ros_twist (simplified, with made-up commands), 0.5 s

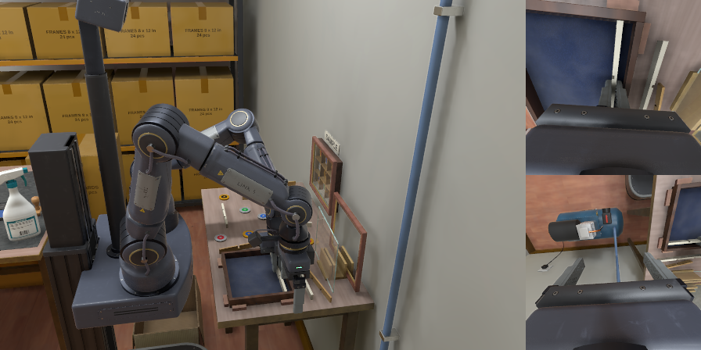R 399 -379 202, 0 0 -100, 0 100 0, 110. L 438 -66 25, 0 -1 -100, 100 0 0, 6. Base. Camera 179 -1153 876, 17 89 -43, 98 -18 1

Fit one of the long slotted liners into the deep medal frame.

right_twist: {linear: {x: 0.000, y: 0.000, z: 0.000}, angular: {x: 0.00, y: 0.00, z: 0.00}}
right_gripper: {position: 0.110}
left_twist: {linear: {x: 0.000, y: 0.000, z: -0.007}, angular: {x: 0.00, y: 0.01, z: 0.00}}
left_gripper: {position: 0.022}
cmd_vel: {linear: {x: 0.000, y: 0.000}, angular: {z: 0.000}}
